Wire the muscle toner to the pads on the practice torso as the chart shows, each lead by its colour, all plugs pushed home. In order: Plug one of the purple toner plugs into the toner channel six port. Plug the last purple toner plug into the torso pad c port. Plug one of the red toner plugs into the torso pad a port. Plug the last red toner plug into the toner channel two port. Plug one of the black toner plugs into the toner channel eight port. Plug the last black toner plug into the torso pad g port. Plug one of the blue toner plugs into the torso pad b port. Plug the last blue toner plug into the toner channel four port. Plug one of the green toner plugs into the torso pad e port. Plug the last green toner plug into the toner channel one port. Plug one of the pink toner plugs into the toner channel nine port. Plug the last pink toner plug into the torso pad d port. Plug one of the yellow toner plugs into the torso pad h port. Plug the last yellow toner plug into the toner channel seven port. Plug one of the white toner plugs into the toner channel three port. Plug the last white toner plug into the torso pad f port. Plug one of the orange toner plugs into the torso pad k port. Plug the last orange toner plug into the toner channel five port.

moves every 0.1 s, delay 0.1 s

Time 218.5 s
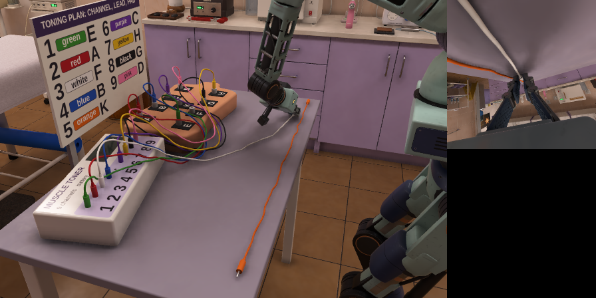C529 R554631551545559567417500555010e546510479

R487468499492509506500
R485465498490511508500
R484465498490512509500
R484465498490513509500
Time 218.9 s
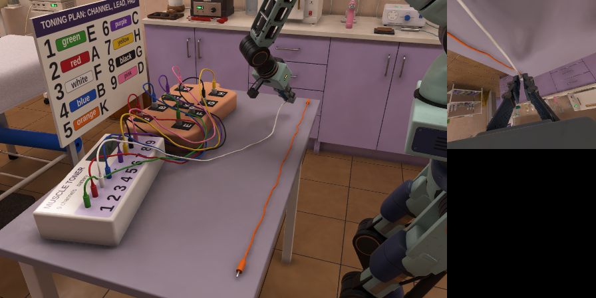C529 R549616551546572553425499566010e556496486

R484465497490513510500
R484464497490513511500
R484465497490513511500
R482467497491513512500
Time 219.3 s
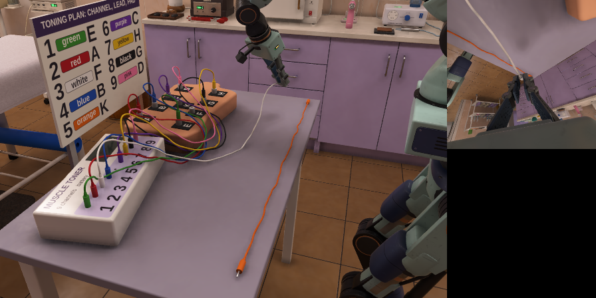C529 R542601549542585533439499579010e568486492

R482470496492513512500
R481472495493513512500
R479475494493513513500
R478479494494513513500
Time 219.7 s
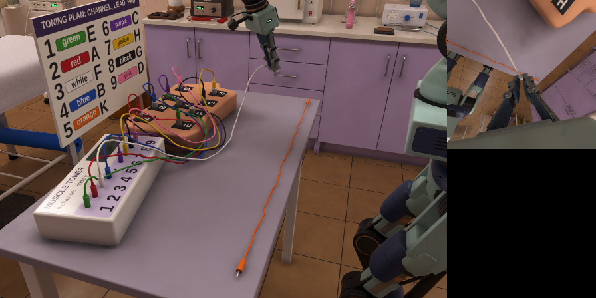C529 R534588547530594515455499589010e576481495

R476482493494513513500
R474486492495512513500
R472489492496512514500
R470492490497513515500
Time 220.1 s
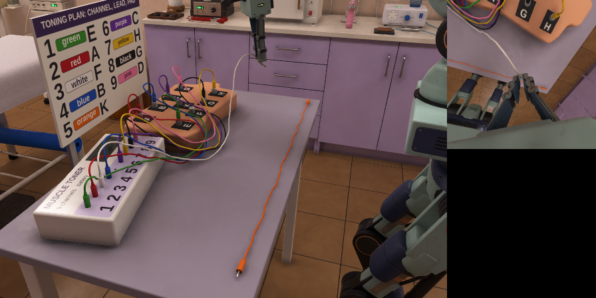C529 R523581544512599504473500596010e581478496

R469494489497513515500
R467497489498513515500
R466500489498512515500
R465501487499512515500
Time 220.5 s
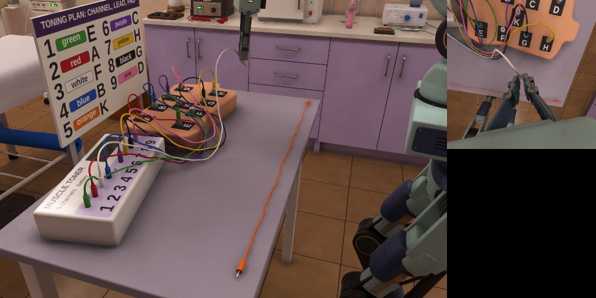C529 R509578540491600500492500600010e583477495

R464502487500513515500
R464503487501513515500
R465504487502512515500
R465505487503512515500
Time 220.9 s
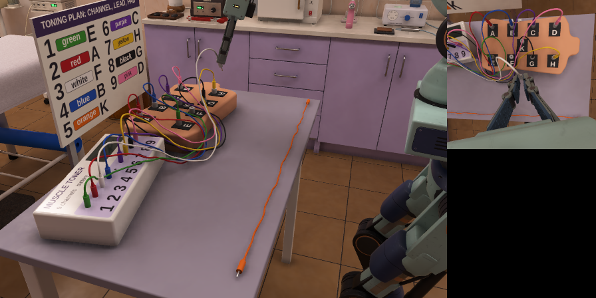C529 R494579534469595503511500599010e583475493

R466508487503512514500
R469516488503512513500
R473524490503511512500
R482531493503508509500
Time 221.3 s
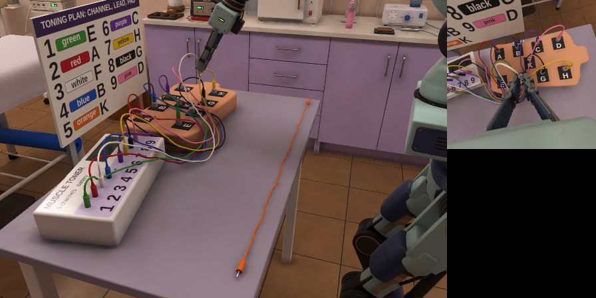C529 R480584529453587514528500596010e580476488

R489535495503505506500
R495535497
R498532498501501502500
R500523500
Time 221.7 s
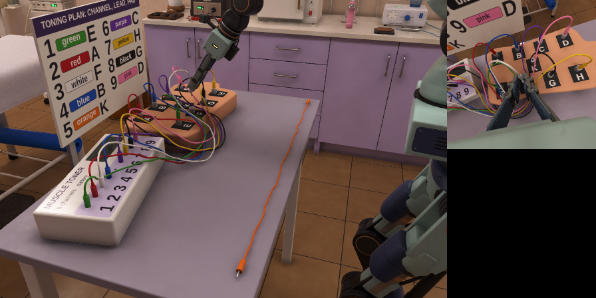C529 R475598527447583520535500594010e572481487

R501514500
R500507500
hold
hold
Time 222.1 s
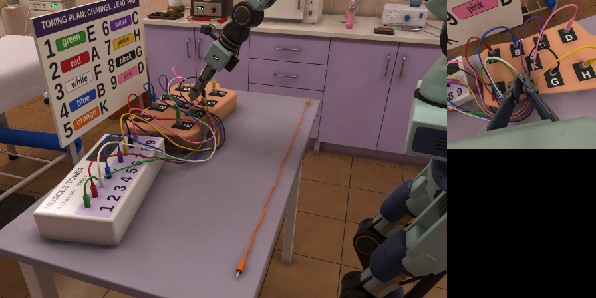C529 R475604527447582520535500594010e569484489

R500500499
hold
hold
hold
R500502500
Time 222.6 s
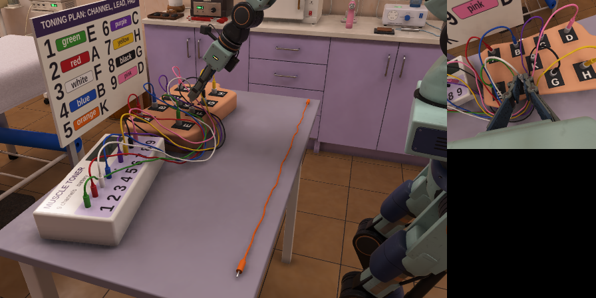C529 R475604527447582520535500594010e568484489

R500504500
R500506500
R501507500
R500508500
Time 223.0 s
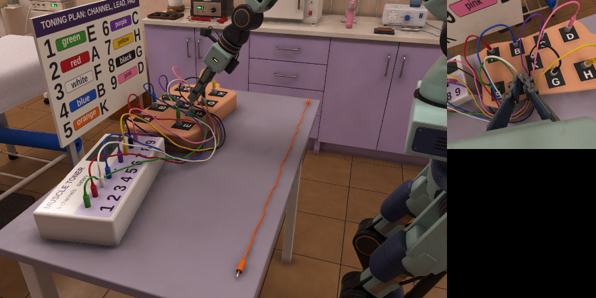C529 R475606527447582520535500594010e568485489

R500509500
R501512499
R501515499
R502515499
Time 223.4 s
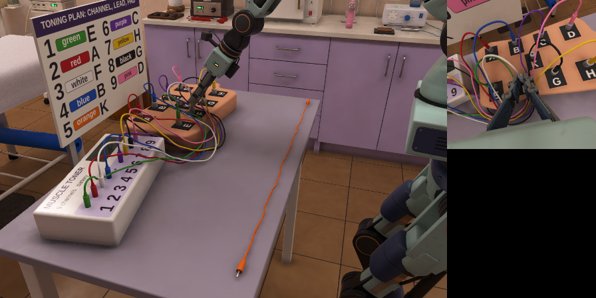C529 R475609527446581521535500594010e567487490

R503517498
R503515498
hold
R502508499
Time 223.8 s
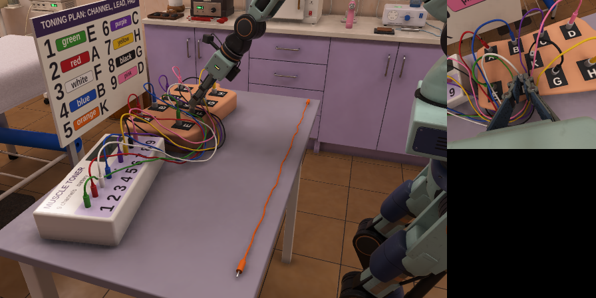C529 R475610527444580521535500594010e566488491

R501504499
R500502499
R500500499
hold
